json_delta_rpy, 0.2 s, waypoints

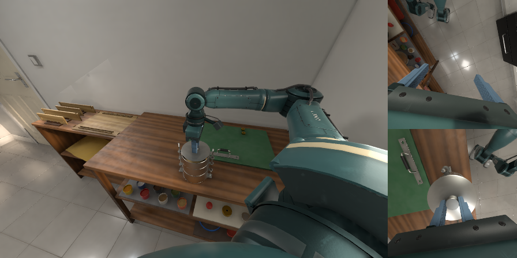R 399 -298 177, -1 0 -100, -62 78 0, 29. L 388 308 334, 0 0 -100, 0 100 0, 110. Base. Head -38 36. Camera 98 -54 548, 64 -50 -59, -61 -79 0

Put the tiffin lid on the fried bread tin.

{"right": {"position": {"x": 0.0, "y": 0.0, "z": -9.0}, "grip": 0.00}, "left": {"position": {"x": -0.1, "y": 0.3, "z": -0.3}}, "base": {"forward": 0.1, "left": 0.0, "turn_left": 0.0}}
